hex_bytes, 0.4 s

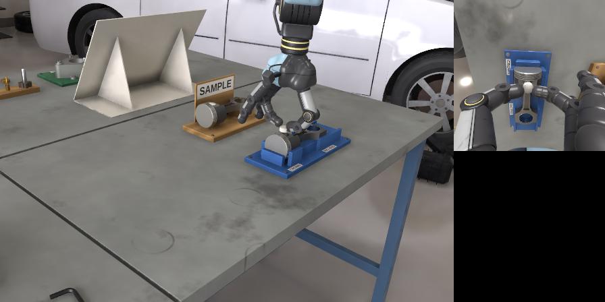R 153 399 1007, -2 100 2, -75 -3 67, 13, tips 0 -22 158, 30 100 174, 0 15 160, -30 94 176. Camera 490, 2 42 91, 100 -5 0

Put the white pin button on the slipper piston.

7D87FA829800800801FFF800800800800800800800800800800800800
